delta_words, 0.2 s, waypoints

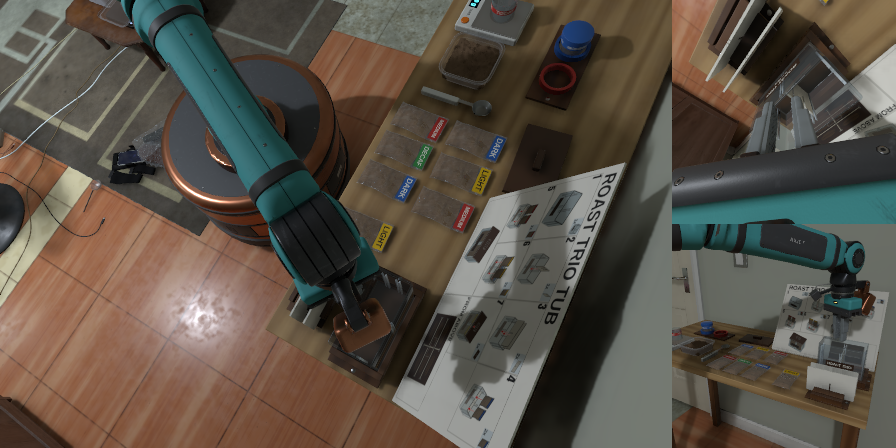R -111 698 154, 0 100 -5, 91 2 42, 18. Camera 1640, -17 92 35, 98 18 0

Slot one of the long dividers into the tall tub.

R left 12 down 1 away 10 tipnear 1 cw 13
